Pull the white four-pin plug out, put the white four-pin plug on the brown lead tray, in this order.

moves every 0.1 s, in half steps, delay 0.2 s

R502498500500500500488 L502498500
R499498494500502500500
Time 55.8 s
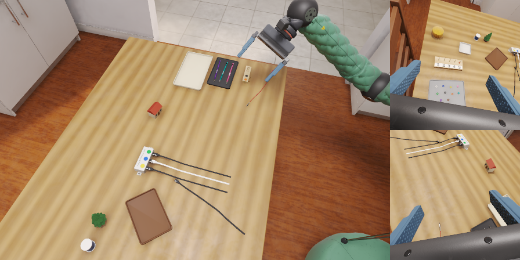C557 R545648404437564456425464555110e681686420 L494625201432563537541491591110e600626080

R491500488498506500477
R479502474498514499500
R465508459495522497465
R454512445493530498500e457524473 L501496498
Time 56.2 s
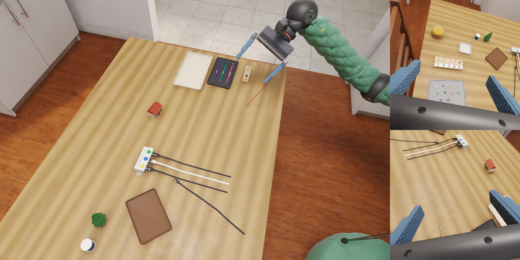C557 R544648403436564457426464557110e680687420 L494625201432563537541491591110e600626080

R446516437491534496460e446532464
R440516432491536496474e438534455
R440516430491536498482e434534450
R440518430492538500500e431536445
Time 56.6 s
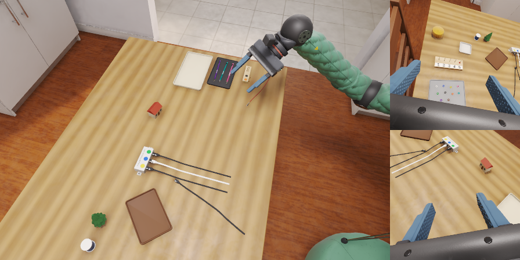C557 R534651392431564467438470572070e673691415 L494625201432563537541491591110e600626080

R438520431490538500489e427538437
R438520431490536500500e424536430 L504496501
R438522431489536498488e422534424
R436522429490536500500e422534416
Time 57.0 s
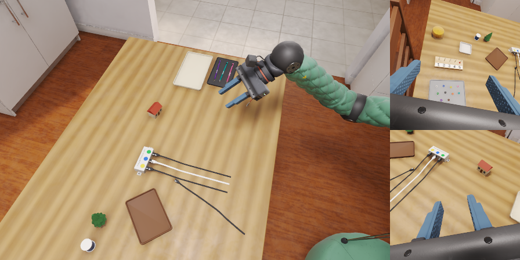C557 R519656376424563485463477590041e659698404 L494625201432563537541491591110e600626080

R431526428490536502488e422534406 L502496501
R432528430490534502500
R429532427488536503500e427522409
R431530434488534503500e439492459
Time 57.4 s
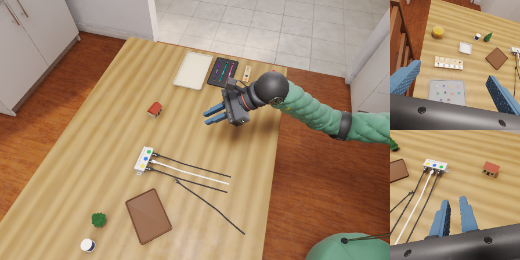C557 R504662360422562500487484598017e644705387 L494625201432563537541490591110e600626080

R434532438488530503500e448438541
R436532447491526504500e448388599
R438540455491524504500e440368601
R440544465491522504500e435376573
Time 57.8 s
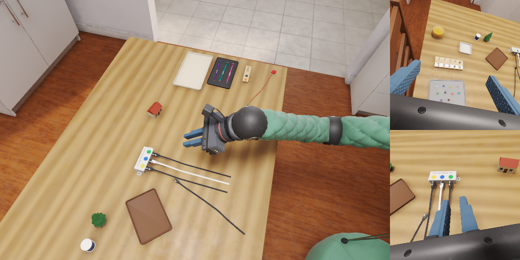C557 R489669346422561514511492599017e631703380 L494625201432563538541490591110e600626080

R449542477492518502500e444404540
R463536492492512502500e459436518 L502496500
R476526502494506501500e475462508
R489514505e486482501 L504496501
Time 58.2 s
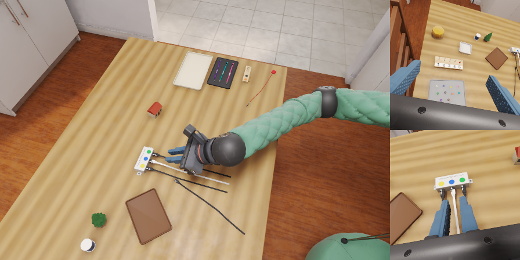C557 R477677338423560522525497597017e619679396 L494625201432563538541491591110e600626080

R499504502498500500500e491494496
R503500503 L502496501
hold
hold
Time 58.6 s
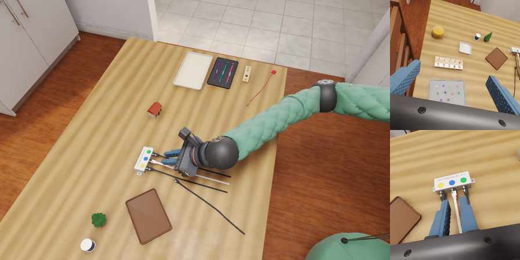C557 R474681339423560523529500596017e617673398 L494625201432563538541491591110e600626080

hold
hold
R502496501
R504494501
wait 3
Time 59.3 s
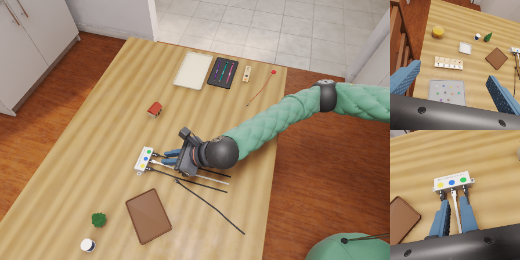C557 R474681339423560523528500596017e617673398 L494625201432563538541490591110e600626080

R492504502
R484512504
R476518504e482496486
R472520505e478490485
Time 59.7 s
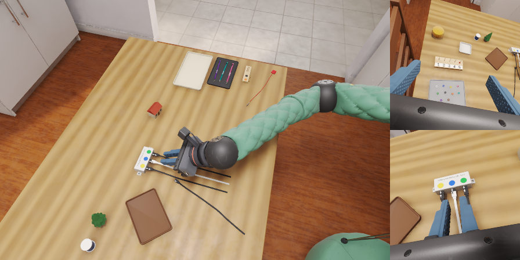C557 R473682339423560523528500596017e616673398 L494625201432563538541491591110e600626080

R470520505e477492483
R475520506e479498482
R479514507500500500500e482500484
R483512506e484500485
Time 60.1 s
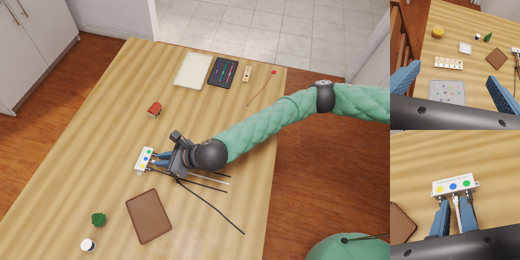C557 R466687340423560523529500596017e614672396 L494625201432563538541491591110e600626080

R488508503
R493506504
R497500503
R499498502
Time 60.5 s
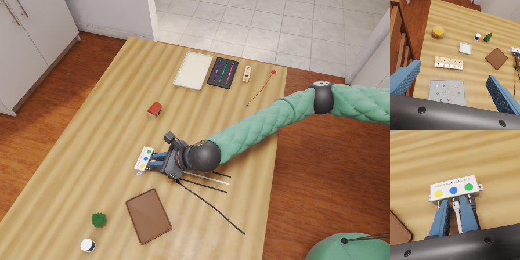C557 R463689340424560523529500596017e611671395 L494625201432563538541490591110e600626080

R500498502
hold
R502498501500500500483
hold
hold
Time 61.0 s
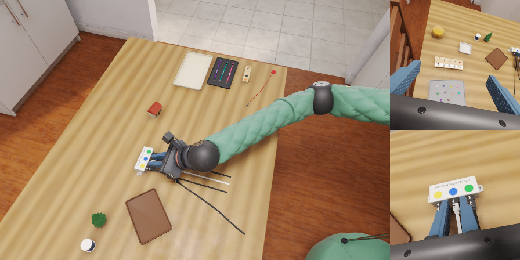C557 R462690341424560523529500596017e611672394 L494625201432563538541490591110e600626080

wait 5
R504496499
R508496498
R514496497
R519496495e500496502
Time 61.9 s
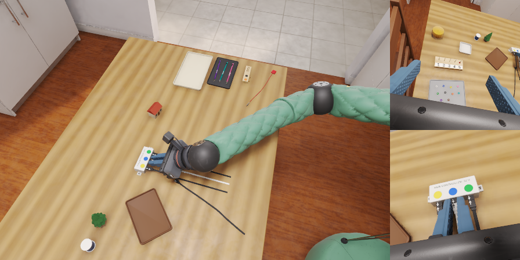C557 R462690341424560523529500596009e611672394 L494625201432563538541490591110e600626080

R523496494e501494504
R524494496e501496504
R523490494
R525480494500500498500
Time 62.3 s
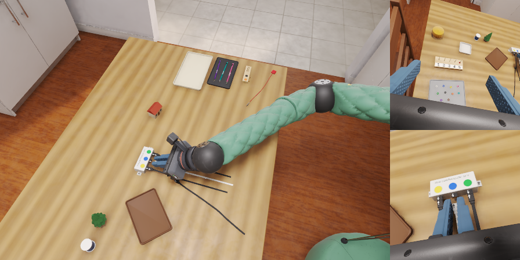C557 R465690340423560523529500596009e612671396 L494625200432563538541491591110e600626080

R525464494499500496500
R523450494499500494500
R516446498497500495500
R510450500497500495500
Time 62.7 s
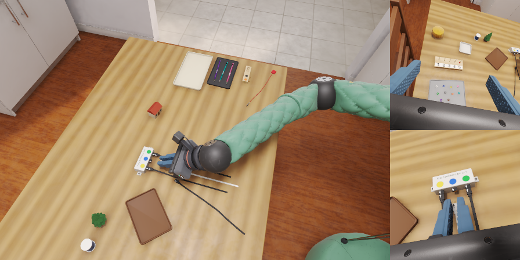C557 R470685338425562523528500596009e614670398 L494625201432563538541490591110e600626080

R506464501
R506478499500500498500
R504488501
R502492501
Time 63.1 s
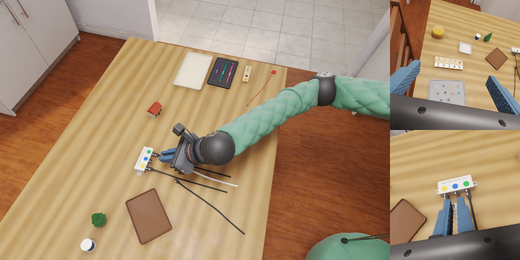C557 R472677338427564522528500596009e612666399 L494625201432563538541490591110e600626080

hold
hold
R501490494500498500500
R496480482500494498500
R491472461500486498500
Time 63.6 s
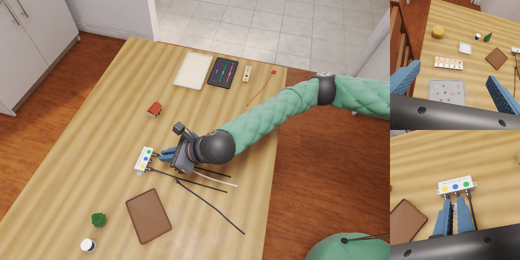C557 R472675338427565522529500596009e612665400 L494625201432563538541490591110e600626080

R486468440500480498500
R480472416500474498500
R475482403499472496500e450484456
R472502400499470496500
